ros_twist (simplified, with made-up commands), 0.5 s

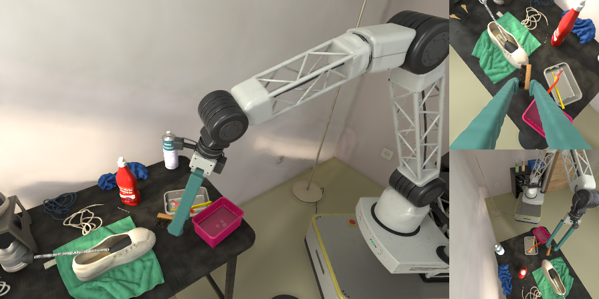R 1015 247 142, 30 -8 -95, -27 -96 0, 35. Camera 917 806 838, -5 -80 -60, -100 3 3

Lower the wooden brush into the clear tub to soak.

twist: {linear: {x: -0.007, y: -0.028, z: 0.004}, angular: {x: 0.00, y: 0.00, z: 0.00}}
gripper: {position: 0.031}
